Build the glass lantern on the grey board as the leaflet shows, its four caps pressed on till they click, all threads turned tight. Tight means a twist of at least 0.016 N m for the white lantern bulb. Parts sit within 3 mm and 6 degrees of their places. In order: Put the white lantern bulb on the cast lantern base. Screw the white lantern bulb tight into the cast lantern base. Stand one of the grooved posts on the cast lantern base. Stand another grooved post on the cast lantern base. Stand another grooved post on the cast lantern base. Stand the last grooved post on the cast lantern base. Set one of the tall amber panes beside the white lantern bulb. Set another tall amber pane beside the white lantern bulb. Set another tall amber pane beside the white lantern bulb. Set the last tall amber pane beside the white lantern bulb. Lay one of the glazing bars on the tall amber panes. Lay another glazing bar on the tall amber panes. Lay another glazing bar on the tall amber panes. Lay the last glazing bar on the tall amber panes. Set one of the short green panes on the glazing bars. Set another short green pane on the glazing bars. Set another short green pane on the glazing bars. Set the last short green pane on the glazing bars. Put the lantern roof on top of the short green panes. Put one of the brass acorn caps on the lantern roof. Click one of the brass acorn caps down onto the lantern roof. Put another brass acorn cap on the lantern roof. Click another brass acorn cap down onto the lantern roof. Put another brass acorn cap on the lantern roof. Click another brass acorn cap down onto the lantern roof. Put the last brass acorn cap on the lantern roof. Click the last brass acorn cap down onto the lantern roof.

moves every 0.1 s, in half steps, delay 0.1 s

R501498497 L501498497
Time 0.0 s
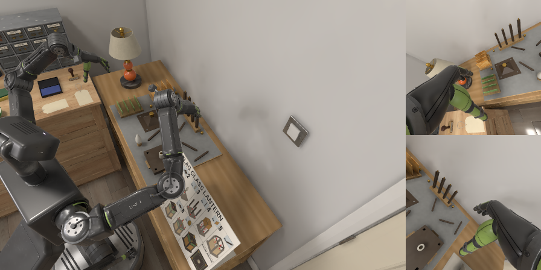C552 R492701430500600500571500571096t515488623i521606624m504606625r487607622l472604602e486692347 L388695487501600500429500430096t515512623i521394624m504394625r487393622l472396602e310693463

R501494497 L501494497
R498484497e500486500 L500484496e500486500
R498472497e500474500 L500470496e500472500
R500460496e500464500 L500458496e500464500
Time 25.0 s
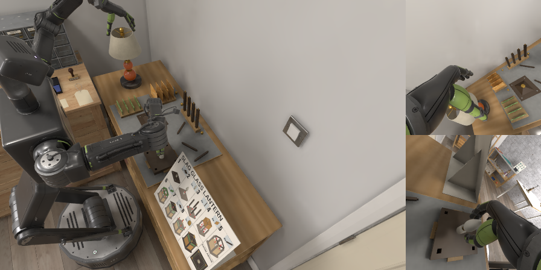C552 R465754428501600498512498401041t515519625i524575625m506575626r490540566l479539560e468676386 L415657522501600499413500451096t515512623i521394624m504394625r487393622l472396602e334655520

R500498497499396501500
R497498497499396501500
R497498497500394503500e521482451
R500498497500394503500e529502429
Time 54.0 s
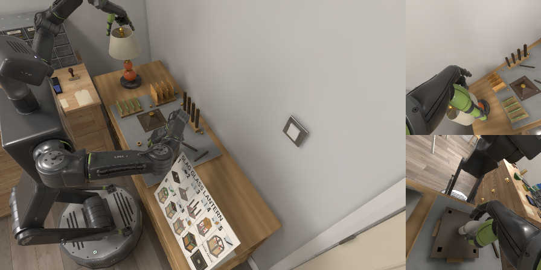C552 R465756427501600497403500477041t515519624i524575626m506575625r490541565l478539559e474687368 L415657522501600499413500451072t515512623i515395624m506456576r490460570l478462567e334655520

Lr500500498l501500496
hold
Lr500500499
Ll500500499
hold
L501498496
L520510497
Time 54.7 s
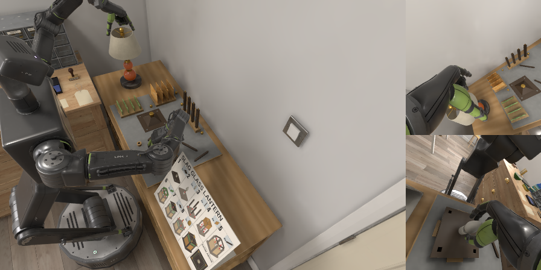C552 R465756427501600497403500477041t515519624i524575626m506575625r490541565l478539559e474687368 L415657522501600499413500451072t515512623i515395624m506456575r490460566l479461560e334655520

L557534497500498500500
L596562495499496499500
L625592489499496499500
L634616477499498499500
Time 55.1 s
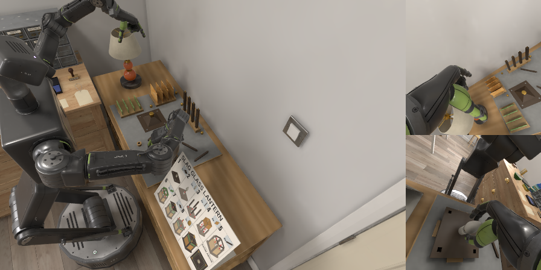C552 R465756427501600497403501477041t515519624i524575626m506575625r490541565l478539559e474687368 L431668522501600498414500449072t515512623i515395624m506456575r490460566l478461560e341656520

L626628465497502497500
L603620459497504494500
L572596462497504494500
L538556473
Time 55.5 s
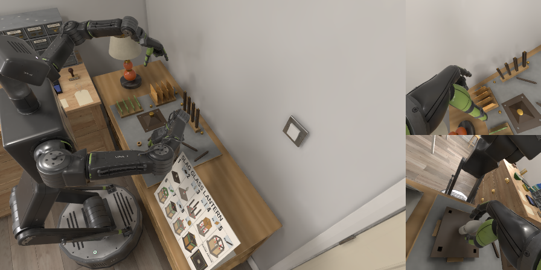C552 R465756427501600497403500477041t515519624i524575626m506575625r490541565l478539559e474687368 L455692516501600496413499450072t515512623i515395624m506456575r490460566l478461560e359663520

L514522486
hold
L499498496
hold
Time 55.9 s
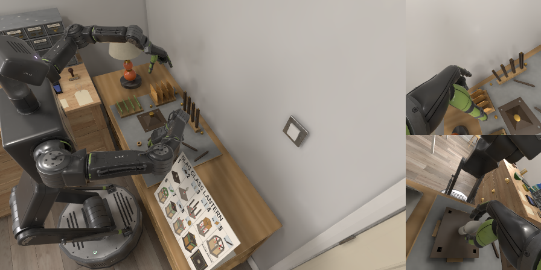C552 R465756427501600497403501477041t515519624i524575626m506575625r490541565l478539559e474687368 L460699513503600495413500451072t515512623i515395624m506456575r490460566l478461560e363666520

hold
hold
L499496496
L497494494
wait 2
